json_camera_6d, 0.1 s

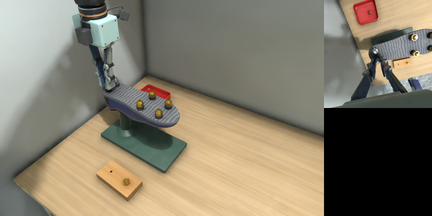R -159 -78 669, 1 77 64, 82 36 -44, 16. Base. Camera 580, -1 -77 -64
{"arm": {"position": [-0.159, -0.078, 0.669], "rotation": [0.571, -0.531, 0.627, 0.821, 0.360, -0.443], "gripper": 0.016}, "base": [0.000, 0.000, 0.000]}

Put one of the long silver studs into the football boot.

{"arm": {"position": [-0.160, -0.074, 0.669], "rotation": [0.572, -0.526, 0.629, 0.820, 0.359, -0.445], "gripper": 0.010}, "base": [0.000, 0.000, 0.000]}
